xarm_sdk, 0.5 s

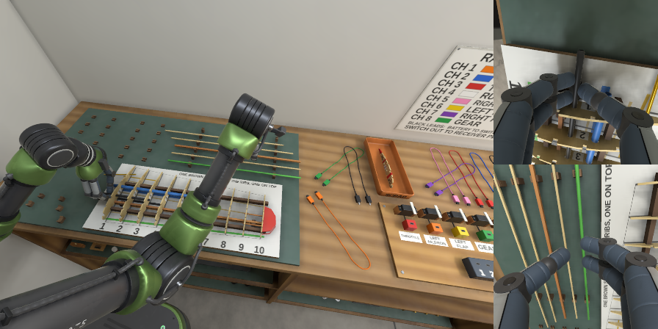R 663 -343 144, 13 3 -99, -97 -19 -13, 11, tips 0 -15 145, 12 13 146, -12 14 147. L 421 32 56, -19 -4 -98, 96 21 -19, 3, tips 0 11 145, 12 -9 147, -12 -9 147. Base. Camera 224 -458 650, 59 17 -79, 33 -94 4
right.set_servo_cartesian([663.4, -343.1, 143.7, -172.4, 0.2, -79.1])
right.set_gripper_position(74)
right.move_thumb(0.0, -14.7, 145.1)
right.move_index(11.5, 13.3, 146.3)
right.move_middle(-11.5, 13.5, 146.6)
left.set_servo_cartesian([421.4, 32.1, 56.2, -169.0, 0.1, 102.2])
left.set_gripper_position(21)
left.move_thumb(0.0, 10.9, 145.1)
left.move_index(11.5, -9.1, 146.5)
left.move_middle(-11.5, -9.4, 146.8)
base.move(0.0, 0.0, 0.0)

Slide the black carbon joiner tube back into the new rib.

right.set_servo_cartesian([663.5, -343.0, 143.7, -172.4, 0.2, -79.1])
right.set_gripper_position(76)
right.move_thumb(0.0, -14.8, 145.1)
right.move_index(11.5, 13.5, 146.2)
right.move_middle(-11.5, 13.6, 146.5)
left.set_servo_cartesian([421.4, 32.2, 56.1, -169.0, 0.1, 102.2])
left.set_gripper_position(61)
left.move_thumb(0.0, 13.9, 145.4)
left.move_index(11.5, -11.9, 146.7)
left.move_middle(-11.5, -12.2, 147.0)
